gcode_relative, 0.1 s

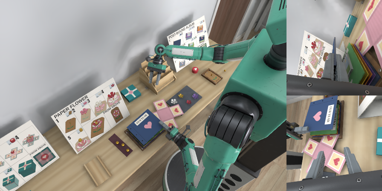R 565 -79 1013, -25 62 -75, 96 4 -28, 40. L 392 77 890, 99 -16 0, -2 -14 -99, 3. Base. Camera 112 671 2068, 34 -48 -81, -80 -60 1

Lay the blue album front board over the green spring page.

T1 G91 G1 X0.6 Y2.8 Z-4.3 A-0.7 B-2.6 C3.3 S40.1
T2 G91 G1 X0.0 Y0.0 Z0.0 A0.0 B0.0 C0.0 S0.0
